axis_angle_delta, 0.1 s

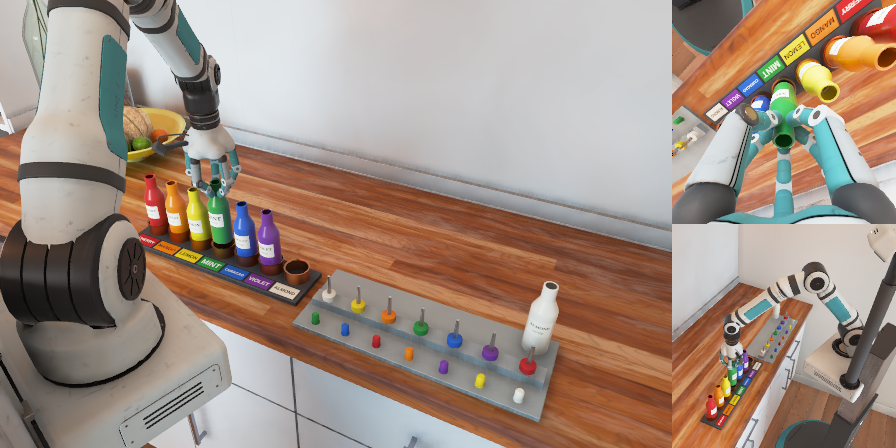R 453 397 183, 0 0 -100, 95 32 0, 19, tips 0 -17 146, 16 -5 145, 10 14 145, -11 15 146, -17 -5 145. Base. Camera -40 -514 774, 56 60 -57, 73 -69 -1

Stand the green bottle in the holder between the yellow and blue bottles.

position: -0.1 0.0 -0.8; gripper: 0.4; thumb: 0.0 1.5 -0.9; index: -1.9 0.7 -1.3; middle: -1.3 -1.5 -1.2; ring: 1.5 -1.7 -1.4; little: 1.9 0.6 -1.2
base: 0.0 0.0 0.0
